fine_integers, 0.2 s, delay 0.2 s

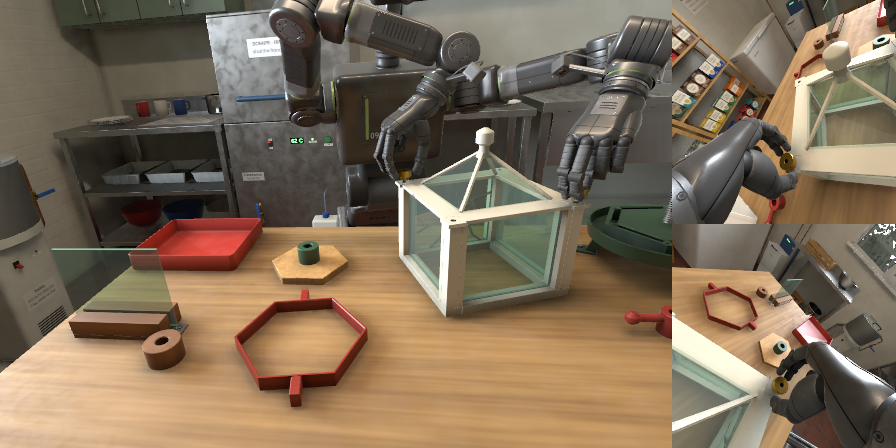R 438 -36 191, 0 0 -100, 14 -99 0, 31, tips 15 24 124, 24 70 125, 6 69 125, -10 40 66, -21 39 59. L 613 194 190, -1 0 -100, -61 79 0, 31, tips 14 -24 124, 23 -70 125, 6 -70 125, -10 -40 66, -21 -39 59. Base. Camera 1163 -196 399, -92 3 -39, 6 100 -7
43816,-3639,19058,-31334,-2178,-42,3056,1510,2404,12418,2401,6977,12537,648,6943,12500,-991,4034,6585,-2110,3914,5933,61265,19409,19001,10053,-29680,12,3116,1444,-2394,12431,2327,-6978,12515,575,-7041,12483,-1013,-4023,6581,-2118,-3945,5927,0,0,0

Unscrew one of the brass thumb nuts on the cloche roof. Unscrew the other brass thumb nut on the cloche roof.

43895,-3717,18980,-30177,8875,-24,3068,1447,2428,12421,2399,6957,12545,645,6896,12499,-996,3979,6589,-2141,3916,5875,61289,19357,18874,338,-31346,49,3078,1460,-2462,12433,2371,-7004,12536,675,-6941,12483,-1019,-4010,6576,-2148,-3947,5865,-11,2,0
